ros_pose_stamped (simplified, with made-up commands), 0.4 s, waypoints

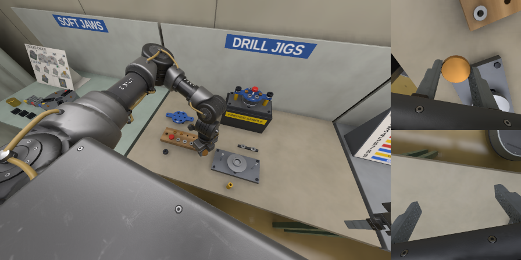R 361 -440 220, 0 0 -100, -51 86 0, 110. L 404 129 113, 0 0 -100, 90 -44 0, 41. Base. Head 27 54. Camera 115 33 710, 52 27 -81, 45 -89 0
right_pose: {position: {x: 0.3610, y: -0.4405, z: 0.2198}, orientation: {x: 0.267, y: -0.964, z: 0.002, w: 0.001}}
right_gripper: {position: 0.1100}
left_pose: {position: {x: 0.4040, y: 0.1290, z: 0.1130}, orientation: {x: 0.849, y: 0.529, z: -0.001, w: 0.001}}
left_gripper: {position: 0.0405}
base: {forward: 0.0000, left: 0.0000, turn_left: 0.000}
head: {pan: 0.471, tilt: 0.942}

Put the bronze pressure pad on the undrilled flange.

right_pose: {position: {x: 0.3610, y: -0.4408, z: 0.2196}, orientation: {x: 0.267, y: -0.964, z: 0.002, w: 0.000}}
left_pose: {position: {x: 0.4494, y: -0.0255, z: 0.1480}, orientation: {x: 0.851, y: 0.525, z: -0.001, w: 0.005}}
left_gripper: {position: 0.0010}
